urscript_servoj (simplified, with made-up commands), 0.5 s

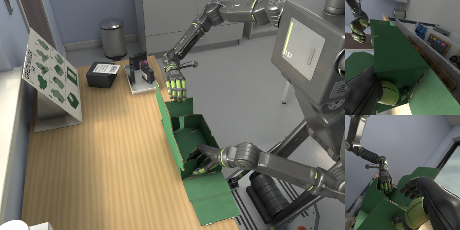R joints 55 62 -88 83 0 58 56, 430 -191 907, 13 72 -68, 11 67 74, 59, tips 15 9 124, 21 84 125, 4 83 125, -13 83 122, -28 85 109. L joints 11 27 -30 106 -134 49 102, 474 84 821, 68 -3 -73, 4 100 0, 0, tips 16 -39 124, 21 -53 126, 4 -51 124, -13 -47 121, -27 -48 109. Torso joints 455. Base. Camera 723 672 1641, -21 -72 -66, -96 29 -1
right: servoj([0.9566, 1.0830, -1.5425, 1.4536, -0.0045, 1.0046, 0.9813])
right: rq_move(97)
right: set_thumb([0.015, 0.009, 0.124])
right: set_index([0.021, 0.084, 0.125])
right: set_middle([0.004, 0.083, 0.125])
right: set_ring([-0.013, 0.083, 0.122])
right: set_little([-0.028, 0.085, 0.109])
left: servoj([0.1876, 0.4632, -0.5197, 1.8574, -2.3375, 0.8549, 1.7845])
left: rq_move(255)
left: set_thumb([0.016, -0.039, 0.124])
left: set_index([0.021, -0.053, 0.126])
left: set_middle([0.004, -0.051, 0.124])
left: set_ring([-0.013, -0.047, 0.121])
left: set_little([-0.027, -0.048, 0.109])
set_torso([0.455])
set_base([0.000, 0.000, 0.0000])

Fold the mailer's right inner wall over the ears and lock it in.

right: servoj([0.9682, 1.0450, -1.5177, 1.5127, -0.0415, 0.9021, 0.9240])
right: rq_move(107)
right: set_thumb([0.015, 0.012, 0.124])
right: set_index([0.021, 0.083, 0.125])
right: set_middle([0.004, 0.082, 0.125])
right: set_ring([-0.013, 0.083, 0.121])
right: set_little([-0.028, 0.086, 0.109])
left: servoj([0.1649, 0.4684, -0.5282, 1.8283, -2.3260, 0.8019, 1.7370])
left: set_thumb([0.017, -0.054, 0.119])
left: set_index([0.020, -0.042, 0.122])
left: set_middle([0.004, -0.049, 0.123])
left: set_ring([-0.012, -0.045, 0.121])
set_base([0.000, 0.000, 0.0003])
